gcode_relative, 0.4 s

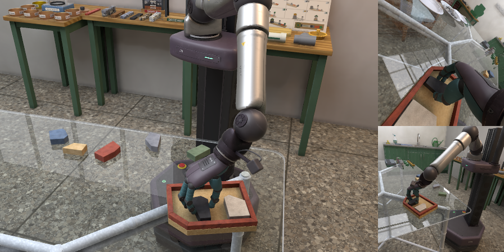R 594 348 47, 0 0 -100, 76 -65 0, 34, tips 15 20 125, 24 68 126, 6 69 126, -10 43 56, -22 42 51. Base. Camera 1150 682 659, -71 -48 -51, -57 82 2

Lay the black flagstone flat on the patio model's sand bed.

G91 G1 X-0.2 Y-0.3 Z11.3 A0.0 B0.0 C0.0 S78.0
M100 (thumb) 0.0 -22.4 -0.4
M100 (index) -0.1 25.8 -0.4
M100 (middle) 0.1 24.7 -0.5
M100 (ring) 0.1 -0.8 4.3
M100 (little) 0.3 -2.8 3.4
